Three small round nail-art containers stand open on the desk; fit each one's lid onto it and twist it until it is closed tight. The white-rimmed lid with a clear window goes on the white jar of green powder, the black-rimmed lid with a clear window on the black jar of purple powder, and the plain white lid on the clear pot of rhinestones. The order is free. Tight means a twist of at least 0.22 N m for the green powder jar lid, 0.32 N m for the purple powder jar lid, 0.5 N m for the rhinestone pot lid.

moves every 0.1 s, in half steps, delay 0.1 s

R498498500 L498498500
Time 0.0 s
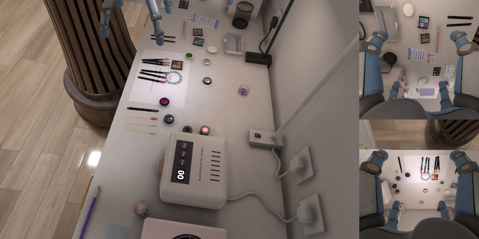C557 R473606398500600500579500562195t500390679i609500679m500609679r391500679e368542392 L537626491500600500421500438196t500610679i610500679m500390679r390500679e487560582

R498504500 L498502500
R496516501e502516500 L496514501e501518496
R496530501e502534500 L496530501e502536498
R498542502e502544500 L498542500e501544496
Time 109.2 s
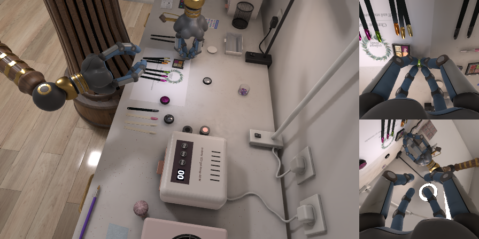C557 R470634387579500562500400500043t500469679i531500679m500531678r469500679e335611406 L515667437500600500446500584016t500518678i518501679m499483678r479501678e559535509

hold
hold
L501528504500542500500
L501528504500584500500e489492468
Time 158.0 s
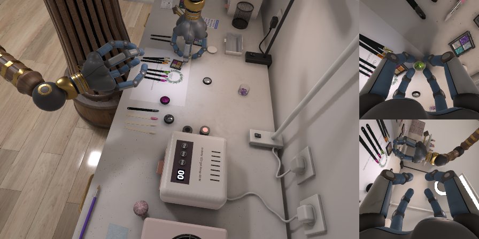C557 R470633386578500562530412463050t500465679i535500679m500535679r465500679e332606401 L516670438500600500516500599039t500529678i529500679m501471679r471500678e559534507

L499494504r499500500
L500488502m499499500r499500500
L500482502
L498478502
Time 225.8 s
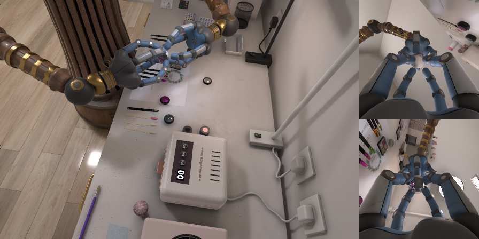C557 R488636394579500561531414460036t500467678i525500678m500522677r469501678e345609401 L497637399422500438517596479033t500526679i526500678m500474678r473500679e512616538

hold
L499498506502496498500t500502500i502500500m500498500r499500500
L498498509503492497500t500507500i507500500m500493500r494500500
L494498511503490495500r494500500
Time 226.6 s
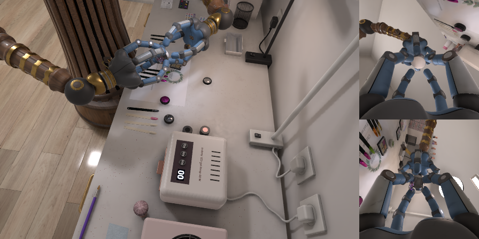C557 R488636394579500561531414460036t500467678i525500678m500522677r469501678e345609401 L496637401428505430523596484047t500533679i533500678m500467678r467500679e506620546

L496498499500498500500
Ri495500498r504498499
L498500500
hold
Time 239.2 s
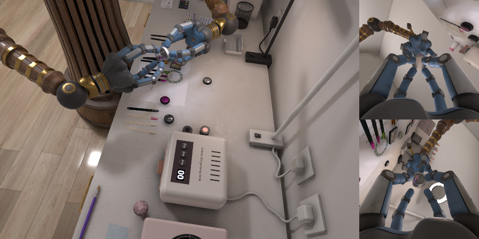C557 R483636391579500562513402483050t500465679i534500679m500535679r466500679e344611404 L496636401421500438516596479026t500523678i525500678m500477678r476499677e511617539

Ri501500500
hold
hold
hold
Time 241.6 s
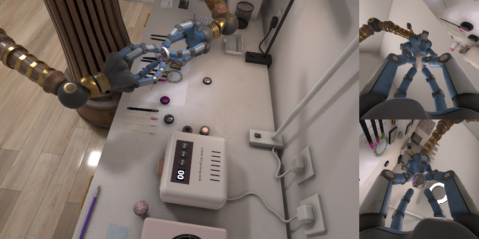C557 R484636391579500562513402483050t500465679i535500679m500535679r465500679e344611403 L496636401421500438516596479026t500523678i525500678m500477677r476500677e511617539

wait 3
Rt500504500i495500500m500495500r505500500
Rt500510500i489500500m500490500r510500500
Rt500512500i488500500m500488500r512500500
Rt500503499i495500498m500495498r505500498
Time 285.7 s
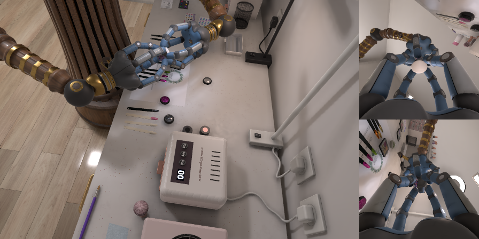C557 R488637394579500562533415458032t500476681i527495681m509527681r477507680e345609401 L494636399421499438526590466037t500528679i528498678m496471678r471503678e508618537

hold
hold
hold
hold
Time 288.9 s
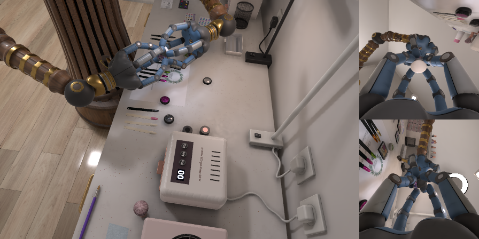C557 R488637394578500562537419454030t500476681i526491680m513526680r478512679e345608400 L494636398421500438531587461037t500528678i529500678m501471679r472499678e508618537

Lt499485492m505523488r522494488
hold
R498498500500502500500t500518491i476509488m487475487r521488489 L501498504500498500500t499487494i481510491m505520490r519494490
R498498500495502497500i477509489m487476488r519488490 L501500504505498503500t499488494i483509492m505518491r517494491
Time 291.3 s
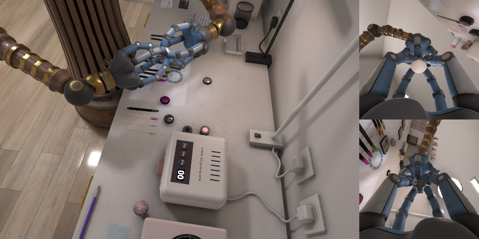C557 R488636394579500562529412463033t500475681i525495680m505528681r473507681e345609402 L494636398422500438522593472039t500529679i530501679m501470679r472500678e508618537

Rt500486498i514504499m496511498r488496498
Rt500489500i513503500m496512499r488495500 Lt500492496i489500495m500511495r510500495
Rt500496500i506501500m498506500r494496500
Ri501500500m499502500r499498500
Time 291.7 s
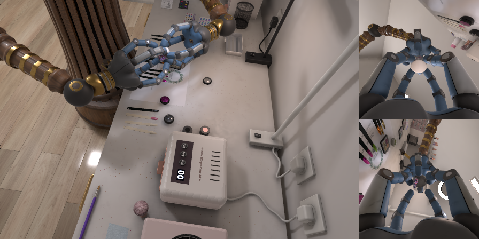C557 R488636394579500562529412463058t500461679i539500678m500539678r461501678e345609402 L494636399422500438522593472039t500528678i530501679m500470679r471500678e509618537

R498498502500500498500 Lt500492497
R498498502495500497500t500501500 Lt500491496i488500494m500513494r511500495
R498498502493500495500 Li487500494r512500495
R498498500493500495500
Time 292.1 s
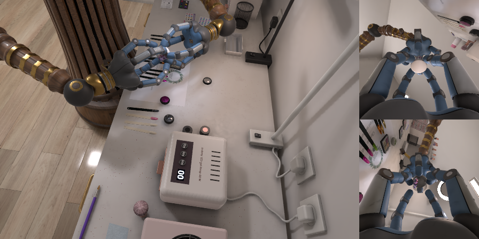C557 R488636394579500562528410465059t500461679i539500678m500539678r461500678e345609402 L494636399422500438522593472039t500528679i529500678m500470679r471500678e509618537

R496500499495500497500
R489498496
R484498491500500498500
R476498485
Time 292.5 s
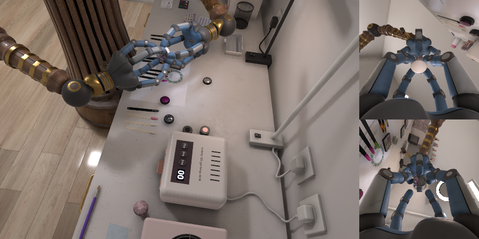C557 R486636393579500561526409468058t500461679i539500678m500539678r461500678e344610402 L494636399422500438522593472039t500528679i529500678m500470679r471500678e509618537

R474498483e492492490
R483498489
R493498497
R498498502
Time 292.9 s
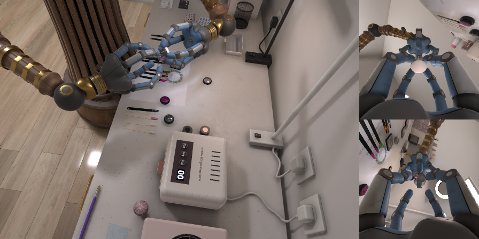C557 R482636389579500561525409468058t500461679i539500678m500539678r461500678e342609402 L494636399422500438522593472039t500528679i529500678m500470679r471500678e509618537

hold
Rt500502500m500499500r501500500
R494498499t500504500i496500500m500496500r504500500
R489498494
R479498488t500501500i501500500m501500500r499500500 L500498502502500500500
R468498484t500504499i496500499m500496499r504500499 L504498501503500497500
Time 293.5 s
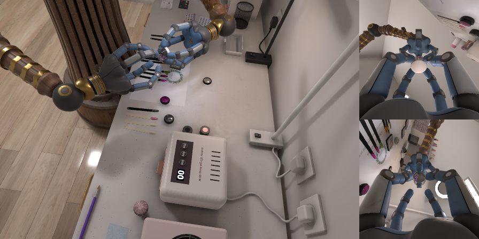C557 R481636389579500561525409468052t500465679i536500678m500537678r464500678e341609402 L494636399422500438522593472039t500528679i529500678m500470679r471500678e509618537

R455496483t500501500i499500500m500499500r501500500 L508500500505500495500e522486499
R447494483t500502499i498500499m500498499r502500499 L511500502509500494500
R437492483t500498501i500500501m500500501r500500501e463490500 L517498502511500494500
R427490485e457488501 L520500500512500491500
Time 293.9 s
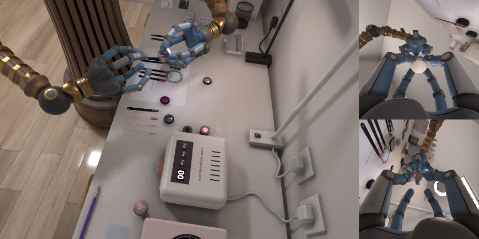C557 R472636384579500561525409467048t500467678i535500678m500535678r466500678e336609403 L496636398422505438525594476039t500528679i529500678m500470679r471500678e512616538

R423490486e457492507 L522500499516500488500
R424490490e457494511 L526500498518498488500
R425488492e457492511 L533500499522498487500
R423488494e458492513 L536502498523498485500
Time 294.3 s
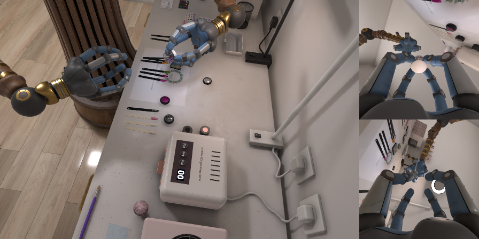C557 R456634381579500561525409468050t500465679i535500679m500535679r465500679e325607406 L501637398423518439532594487039t500528679i529500678m500470679r471500678e519611538

R428488497e462492512 L540502497525496482500
R436490499e468492511 L542502497527496482500
R449490501 L547504498528496480500
R459492501 L551506497530494479500
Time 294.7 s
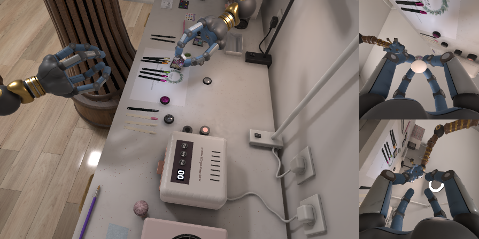C557 R440632380579500561525409468050t500465679i535500679m500535679r465500679e315606410 L510639397428539443543590506039t500528679i529500678m500470679r471501678e531601537

R472494502 L552504495530492479500
R482496502 L550504495530492479500
R490496502 L550506495530492477500e549430463
L553508497530492477500e544428458
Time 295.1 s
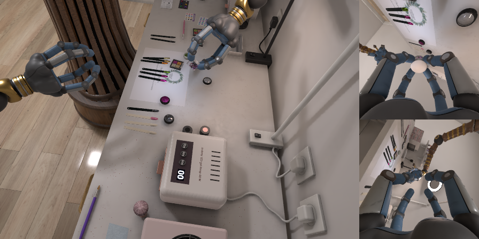C557 R433631380579500561525409468050t500465679i535500679m500535679r465500679e311605413 L522641396438562451556578528039t500528679i529500678m500470679r471501678e542588532

L553508497530490477500
L552510495528490478500
L554512494527490476500
L554512494527488476500
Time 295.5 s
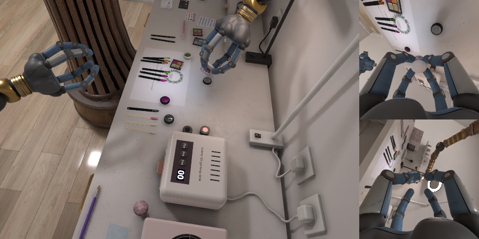C557 R433631379579500561525409468050t500465679i535500679m500535679r465500679e311605413 L534645395453581464565559548039t500528679i529500678m500470679r471501678e550574523

L556514494527488476500
L556518494525488474500e502452434
L556518494523488475500e498454435
L556520496522488477500
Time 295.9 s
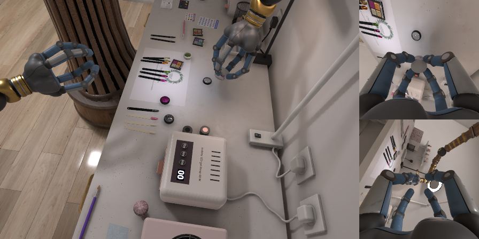C557 R433631379579500561525409468050t500465679i535500679m500535679r465500679e311605413 L547649394472593478568536564039t500528679i529500678m500470679r471501678e552563511

L554522494520488477500
L550526495518488478500
L544530497516488480500
L540532497513490483500
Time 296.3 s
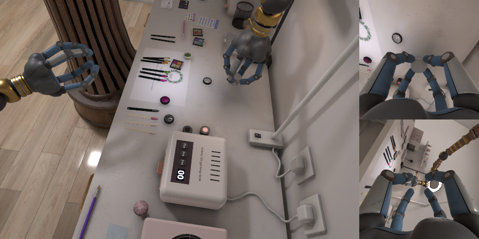C557 R433631379579500561525409468050t500465679i535500679m500535679r465500679e310605413 L560654393489599491566514574039t500528679i529500678m500470679r471501678e550557499

L530532498510494488500
L523534501506496490500
L515532503505496493500
L507526503
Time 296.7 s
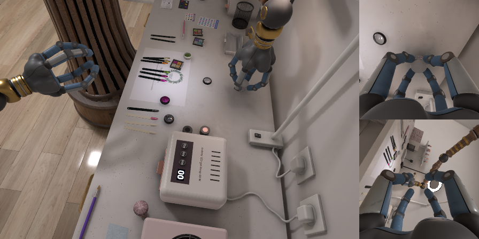C557 R433631379579500561525409468050t500465679i535500679m500535679r465500679e310605413 L568662392498600499562502578039t500528679i529500678m500470679r471501678e544558489

L500518502
L498512502
L498506502
Le494496489
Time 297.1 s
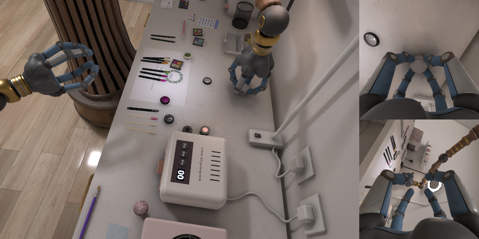C557 R433631379579500561525409468050t500465679i535500679m500535679r465500679e310605413 L569667392500600500561500579039t500528679i529500678m500470679r471501678e542561487

hold
hold
hold
hold
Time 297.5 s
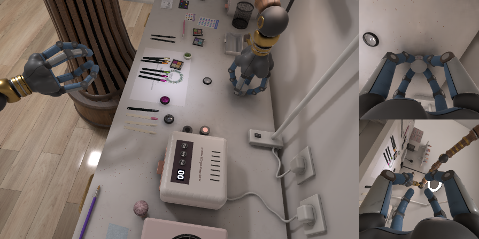C557 R433631379579500561525409468050t500465679i535500679m500535679r465500679e310605413 L569667392500600500561500579038t500528678i529500678m500470679r471501678e542560486

hold
hold
R501498504
hold
hold
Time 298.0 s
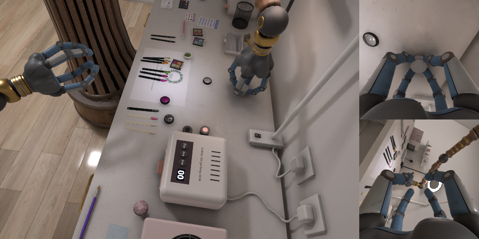C557 R433631380579500561525409468050t500465679i535500679m500535679r465500679e310605413 L569667392500600500561500579039t500528678i529500678m500470679r471501678e542560486

hold
Lt500495498i493500497m500508497r507499497
Lt500499500i499500500m500501500r501500500
Lt500501500i501500500m500499500r499500500
Lt500502500i501500500m500499500r498500500
Lt500502499i502500499m500498499
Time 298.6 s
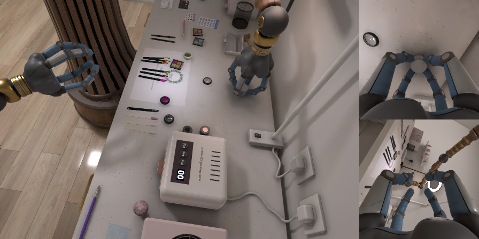C557 R433631380579500561525409468050t500465679i535500679m500535679r465500679e310605413 L569667392500600500561500579042t500530679i531500679m500469679r470500679e542560486

Lt500503500i502500500m500498500r497500500
Lt500503500i503500500m500497500
Li502500500m500498500
Lt500502500r498500500
Li501500500
L501494504
L501488504
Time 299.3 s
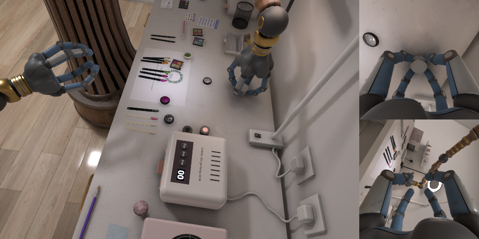C557 R433631380579500561525409468050t500465679i535500679m500535679r465500679e310605413 L569667392500600500561500579049t500534679i534500678m500466679r466500679e542560486

L498480502
L498472502500498500500
L493464506500492500500
L482462510500478500500
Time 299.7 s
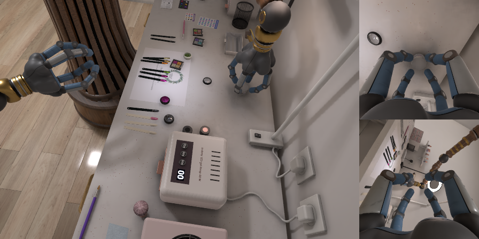C557 R433631380579500561525409468050t500465679i535500679m500535679r465500679e310605413 L569662392500600500560500580049t500534679i534500678m500466679r466500679e543558488

L468468515500464500500
L459480519500450500500e513496522
L451490521500440500500e511500522
L444494524500434502500e509508523
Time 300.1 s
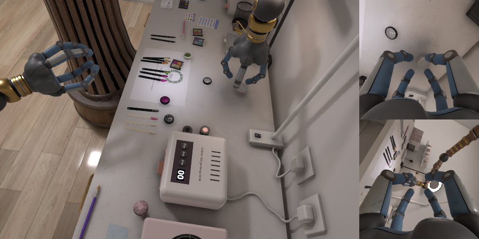C557 R433631380579500561525409468050t500465679i535500679m500535679r465500679e310605413 L561657395501600500532500595049t500534679i534500678m500466679r465500679e548556494

L444498524500432502500e505514523
L448500524500436502500e502516518
L453502520500442502500e499518515
L459502519500450502500e498516511
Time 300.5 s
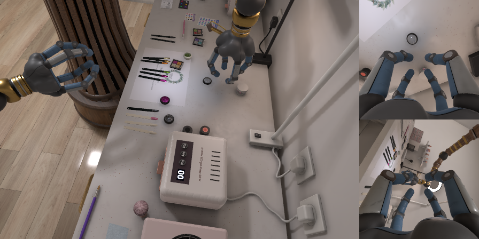C557 R433631380579500561525409468050t500465679i535500679m500535679r465500679e310605413 L549657400500600500483500599049t500535679i534500678m500466679r465500679e550558500

L467502517500458500500
L472502514500466500500
L477502509500474502500
L485500507500482502500
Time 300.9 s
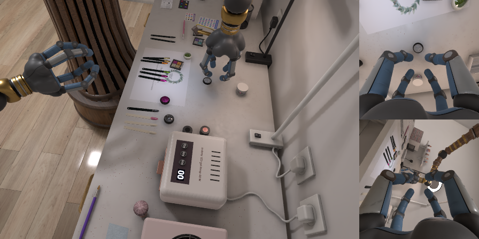C557 R433631380579500561525409468050t500465679i535500679m500535679r465500679e310605413 L542657403500600500455500589049t500534679i534500678m500466679r465500679e550561504

L491500506500490500500
L497498505500496500500
hold
hold
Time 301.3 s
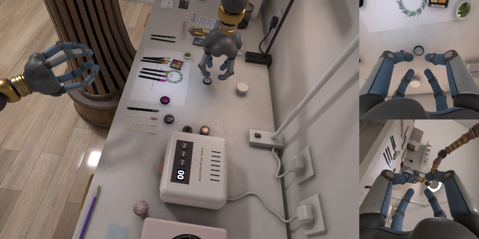C557 R433631380579500561525409468050t500465679i535500679m500535679r465500679e310605413 L541657403500600500448500586049t500534679i534500678m500466679r465500679e550562505

hold
hold
Le486532503
Le477554507
Le473558506
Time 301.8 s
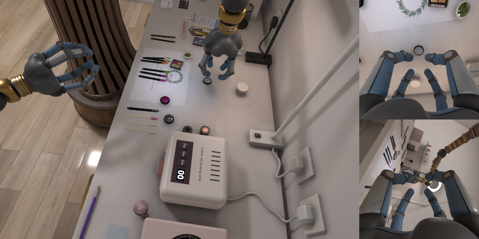C557 R433631380579500561525409468050t500465679i535500679m500535679r465500679e310605413 L541657403500600500449499586049t500535679i534500678m500466679r465500679e549565505

Le472554504
Le470554502
Le467550499
L498500500e467546497
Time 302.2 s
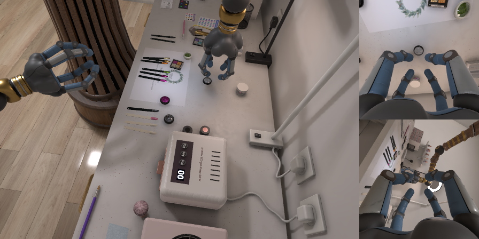C557 R433631380579500561525409468050t500465679i535500679m500535679r465500679e310605413 L541657403499600500449499586049t500535679i534500678m500466679r465500679e543577507

Le464546495
Le464544495
Le464542493
Le461540492
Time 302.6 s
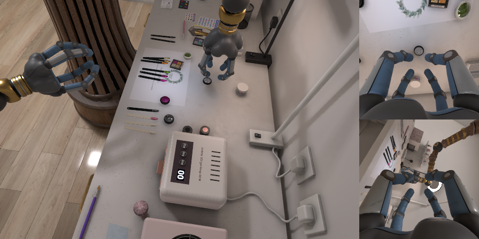C557 R433631380579500561525409468050t500465679i535500679m500535679r465500679e311605413 L541657403499600500449499586049t500535679i534500678m500466679r465500679e536587508

Le468530493
hold
hold
L485518507500500498500
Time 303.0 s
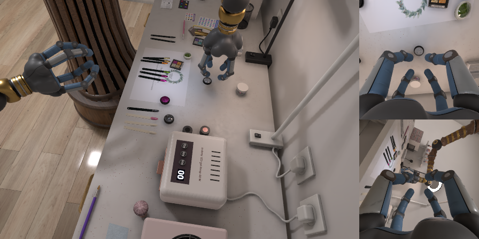C557 R433631380579500561525409468050t500465679i535500679m500535679r465500679e311605413 L541657403500600500449500586049t500535679i534500678m500466679r465500679e530594507

L472538510
L475546509
L489540504
L495534503
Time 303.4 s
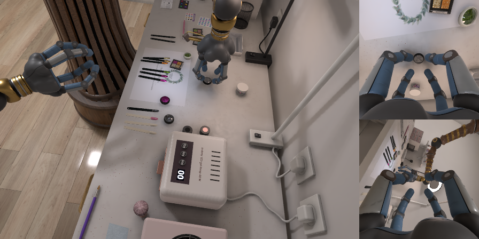C557 R433631380579500561525409468050t500465679i535500679m500535679r465500679e311605413 L536665404500600500449500586049t500534679i534500678m500466679r465500679e527598508

L498524502
hold
hold
hold
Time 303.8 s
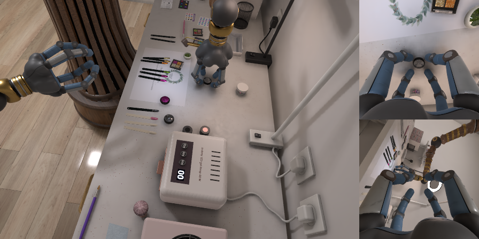C557 R433631380579500561525409468050t500465679i535500679m500535679r465500679e311605413 L536670404500600500449500586049t500534679i534500678m500466679r465500679e525599508

hold
L498500502t500498500i498500500m500502500r502500500
L497502503t500492500i493500500m500508500r508500500
Lt500489500i489500500m500512500r512500500
Lt500488500i489500500m500512500r512500500
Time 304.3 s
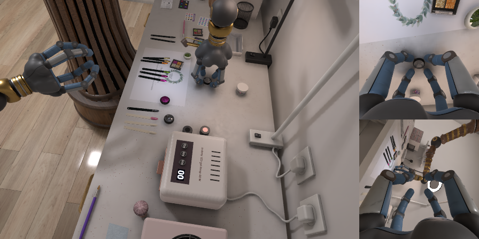C557 R433631380579500561525409468050t500465679i535500679m500535679r465500679e311605413 L535670404500600500449500586041t500530679i531500679m500470679r469500679e525599508

L500498502t500490500i488500500m500511500r511500500
Lt500498499i496500498m500504498r504500498
Lt500497497i495500496m500507495r507500495
hold
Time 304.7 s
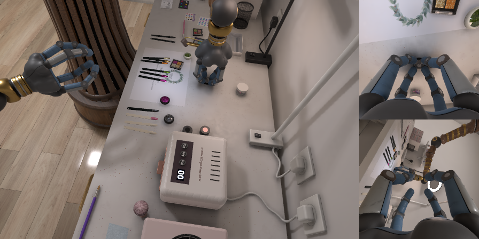C557 R433631380579500561525409468050t500465679i535500679m500535679r465500679e311605413 L536670404500600500449500586023t500521679i521500678m500479679r479500679e525599508

Lt500494498i494500497m500507497r507500497
Li492499498m500508498r508499498
Lt500495499i491499497m500509497r509499497
Lt500496498
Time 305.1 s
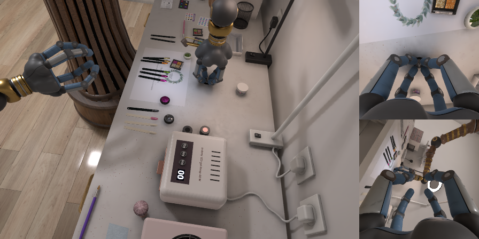C557 R433631380579500561525409468050t500465679i535500679m500535679r465500679e311605413 L536670404500600500449500586017t500518677i520501678m500482678r481500678e525599508

hold
hold
L500500502
L500496502
L500492502
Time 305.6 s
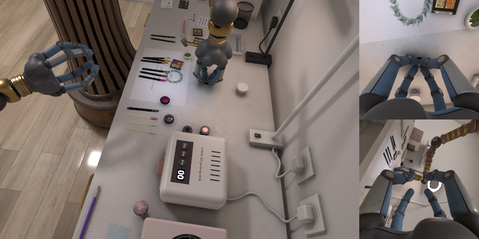C557 R433631380579500561525409468050t500465679i535500679m500535679r465500679e311605413 L536670404500600500449500586016t500518677i520501678m500482678r481500678e525599508

L499490504
L499488504
L500490502
hold
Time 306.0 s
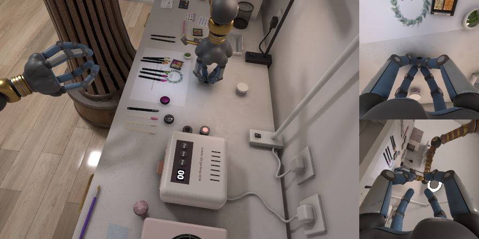C557 R433631380579500561525409468050t500465679i535500679m500535679r465500679e311605413 L535668404500600500449500586016t500518677i520501678m500482678r481500678e525599509

L500498502
hold
hold
L498492502498498500500
L496488501498496500500
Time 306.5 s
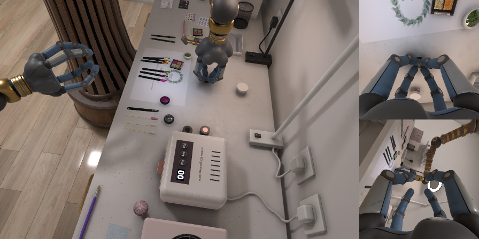C557 R433631380579500561525409468050t500465679i535500679m500535679r465500679e311605413 L535667404500600500448500586016t500518677i520501678m500482678r481500678e526599508

L494486499498492500500
L489486498498488500500
L483486496497482503500
L478488494495478503500e493504497
